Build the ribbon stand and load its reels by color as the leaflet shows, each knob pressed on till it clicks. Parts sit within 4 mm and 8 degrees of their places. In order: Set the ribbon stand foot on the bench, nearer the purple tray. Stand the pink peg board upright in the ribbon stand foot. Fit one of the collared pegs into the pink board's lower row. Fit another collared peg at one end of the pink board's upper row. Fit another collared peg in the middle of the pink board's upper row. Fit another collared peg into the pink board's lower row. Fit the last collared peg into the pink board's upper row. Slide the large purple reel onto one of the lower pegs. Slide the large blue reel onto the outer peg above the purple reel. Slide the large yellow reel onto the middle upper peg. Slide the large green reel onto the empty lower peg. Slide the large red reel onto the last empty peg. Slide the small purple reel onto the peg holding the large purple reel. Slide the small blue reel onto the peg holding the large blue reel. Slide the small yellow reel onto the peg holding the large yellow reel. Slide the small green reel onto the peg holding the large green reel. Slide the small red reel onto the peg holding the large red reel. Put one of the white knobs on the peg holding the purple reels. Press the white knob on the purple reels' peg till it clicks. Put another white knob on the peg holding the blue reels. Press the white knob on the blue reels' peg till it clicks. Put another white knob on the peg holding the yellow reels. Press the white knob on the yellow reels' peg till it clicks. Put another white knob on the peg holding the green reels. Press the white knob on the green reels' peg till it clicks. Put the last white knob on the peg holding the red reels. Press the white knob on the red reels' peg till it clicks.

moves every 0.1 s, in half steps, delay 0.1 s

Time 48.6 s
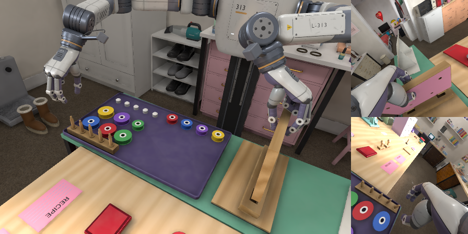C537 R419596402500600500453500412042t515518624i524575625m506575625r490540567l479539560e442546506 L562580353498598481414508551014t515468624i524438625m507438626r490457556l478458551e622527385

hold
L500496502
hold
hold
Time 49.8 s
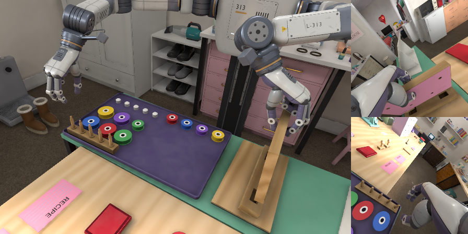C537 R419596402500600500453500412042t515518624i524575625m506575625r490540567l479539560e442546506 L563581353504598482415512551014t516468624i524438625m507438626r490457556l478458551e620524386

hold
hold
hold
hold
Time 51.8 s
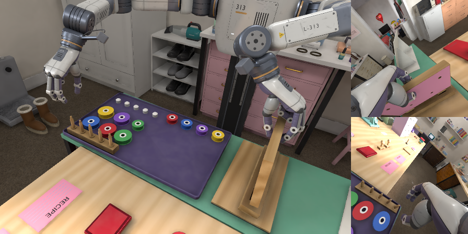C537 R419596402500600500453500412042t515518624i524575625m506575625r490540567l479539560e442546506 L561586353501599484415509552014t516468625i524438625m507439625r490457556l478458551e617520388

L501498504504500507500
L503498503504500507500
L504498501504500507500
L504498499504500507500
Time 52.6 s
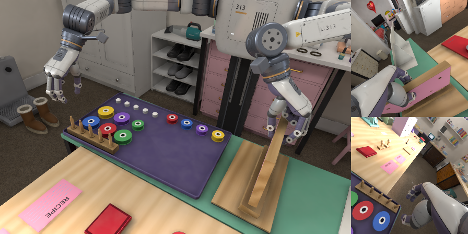C537 R419596402500600500453500412042t515518624i524575625m506575625r490540567l479539560e442546506 L563587353490599491415496552014t516468625i524439625m507439625r490457556l478458551e624521387

L520498489508500515500
L519500492507500511500t503473489i498512496
L515502492506500507500
L511504495
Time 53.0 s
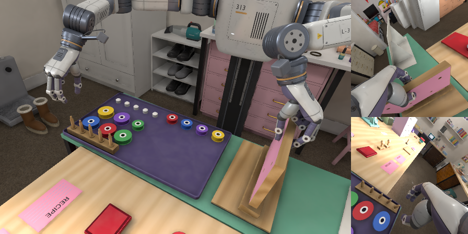C537 R419596402500600500453500412042t515518624i524575625m506575625r490540567l479539560e442546506 L567587351482598496416486552014t516468625i524439625m507439625r490457556l478458551e632523386

L505504497
L500506502498500499500
L499508502497500497500
L497510503497500495500e485498499
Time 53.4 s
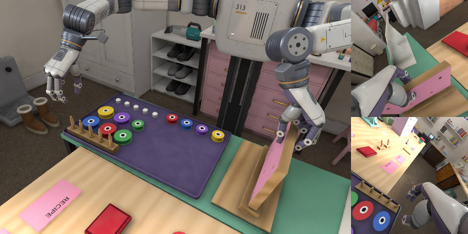C537 R419596402500600500453500412042t515518624i524575625m506575625r490540567l479539560e442546506 L568589350481598496416486552014t516468625i524439625m507439625r490457556l478458551e634524386

L498508500e490496500
L499504502
L500500502
L500500502500500498500
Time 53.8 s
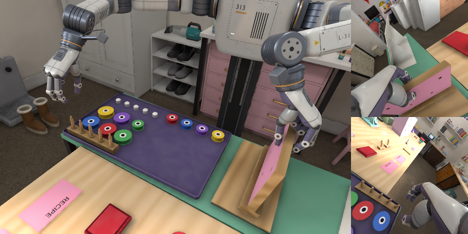C537 R419596402500600500453500412042t515518624i524575625m506575625r490540567l479539560e442546506 L567591350483598495415488552014t516468625i524438625m507439625r490457556l478458551e632524386

hold
hold
R496516493t500498500i500501500m500502500 L500502500t501486496i499506498m499507497
R493534487 L500498500t500501500i500501500m500501500
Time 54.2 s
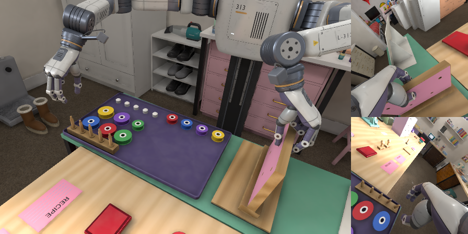C537 R419596402500600500453500412042t515518624i524575625m506575625r490540567l479539560e442546506 L567591350484599494415489552014t516468625i524438625m507439625r490457556l478458551e632524386

R492552483500502500500 L500478500t500502500i500498500m500498500
R490556482i500501500 L500454500t500504500i500496500m500496500
R493546487 L500434502498504500500t500510499i500489499m500490499r500501502l500501501
R497530495 L502430501498508500500t499515499i500483499m500483499r500504504l501503503
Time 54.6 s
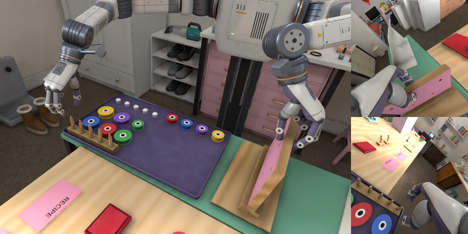C537 R417606398500600500452500412045t515517624i524576625m506577625r490540567l479539560e442550502 L568585350484599494415489552021t516471625i524435625m507435626r490457556l478458551e632522387

R500516498 L504450501496518499500t499512500i499487500m499485499r500501505l500501504e519474510
L508476498491528498500t499506500i499495500m499493500r500501503l500501503e529480510
L510494498489536496500m500501500r500500506l500499504
L510500498489538496500i500502500l501501504
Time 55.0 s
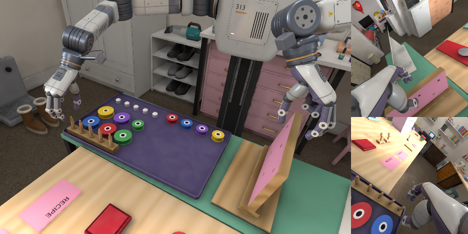C537 R417609398500600500452500412045t515517624i524577625m506577625r490540567l479539560e443551500 L569576350484598492424493565048t515484624i524421625m506420625r490459560l478460555e636517389

L510500500489538498500r500501505l501501504
L510500500489538498500r500500502
L510500500489538498500
L510500498489538498500
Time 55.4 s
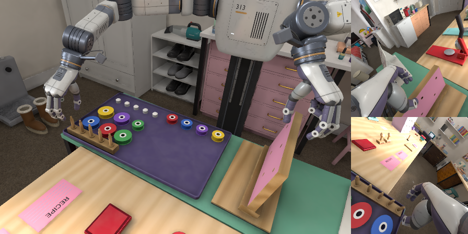C537 R417609398500600500452500412045t515517624i524577625m506577625r490540567l479539560e443551500 L571576350483598489445500583046t515484624i524423625m507423625r490460566l479461559e645517390

L510500498489538498500e546502512
L510500498489536498500
L510498500489538496500
L510500500489538496500
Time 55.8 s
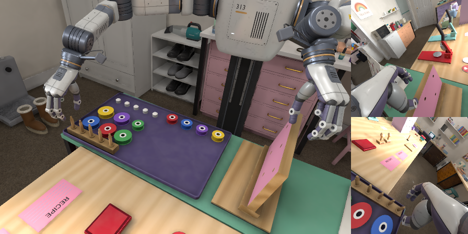C537 R417609398500600500452500412045t515517624i524577625m506577625r490540567l479539560e443551500 L573576349482597486469507595046t515484624i524423625m507423625r490460566l479461559e654518392

L512500497489538498500
L512500497489536498500
L512500497487538499500e550514521
L510500500489538498500
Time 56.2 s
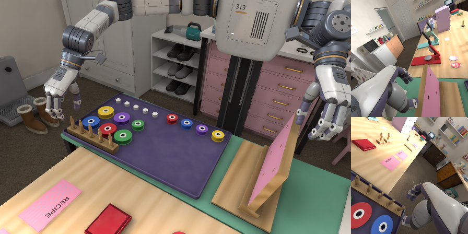C537 R417609398500600500452500412045t515517624i524577625m506577625r490540567l479539560e443551500 L575576349480597484496516599046t515484624i524423625m507423625r490460566l479461559e664521395

L510498498489538498500
L510500498489536498500
L512502497489536498500
L512502497489536498500
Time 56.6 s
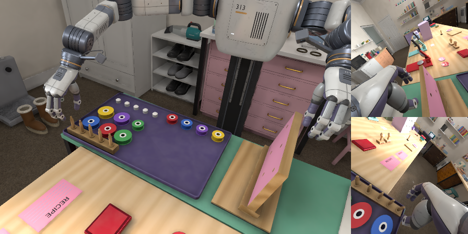C537 R417609398500600500452500412045t515517624i524577625m506577625r490540567l479539560e443552500 L577576348477596482523523594046t515484624i524423625m507423625r490460566l479461559e673525399

L510510498489534498500
L508524498492530500500
L506544499496518499500e512516506
L502560500
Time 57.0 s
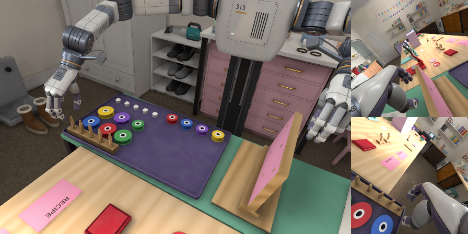C537 R417609398500600500452500412045t515517624i524577625m506577625r490540567l479539560e443552500 L578579348474595482544529585046t515484624i524423625m507423625r490460566l479461559e680530403

L497564503
L493556504
L489530507
L487510507
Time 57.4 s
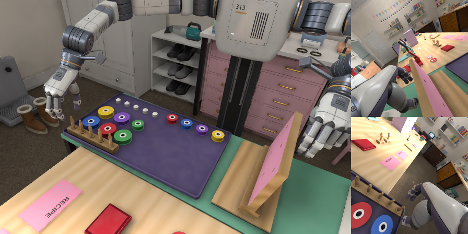C537 R417609398500600500452500412045t515517624i524577625m506577625r490540567l479539560e443552500 L578591348474595482545529584046t515484624i524423625m507423625r490460566l479461559e680534402

L486498509
L488498509
L491498504
hold
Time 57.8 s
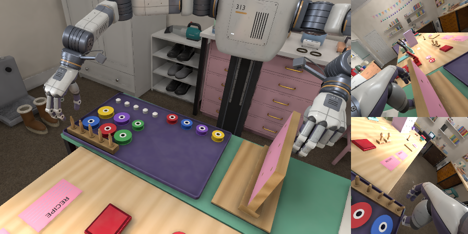C537 R417609398500600500452500412045t515517624i524577625m506577625r490540567l479539560e443551500 L575591350474595482545529585046t515484624i524423625m507423625r490460566l479461559e678534400

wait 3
Li500500501
hold
hold
R500516500t500505500i500495500m500495500
R500530500
R500536500t500505500i500495500
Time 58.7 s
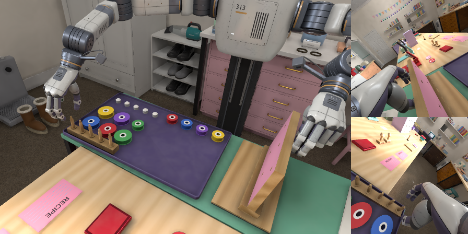C537 R417610398500600500452500412044t515517624i524576625m506576625r490540567l479539560e443552500 L575591350474595482545529585046t515484624i523423626m507423625r490460566l479461559e677534400

R500532500t500504500i500495500m500496500
R500528500t500504500i500495500m500496500
R500526502i500495500m500496500 L500500502i501501499
R500524500t500504500i500495500m500496500
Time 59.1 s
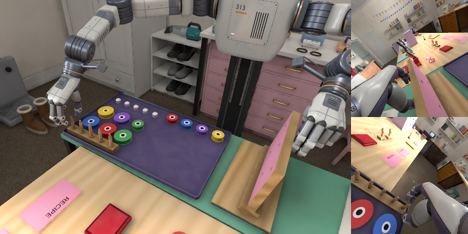C537 R417617398500600500452500412031t515523624i524569625m506570625r490540567l479539560e443555500 L575591350474595482545529585046t515484624i523423626m507423625r490460566l479461559e677534400

R500522500t500504500i500495500m500496500
Rt500504500i500495500m500496500
Rt500504500i500494500m500496500
Rt500504500i500494500m500496500 Li500499500
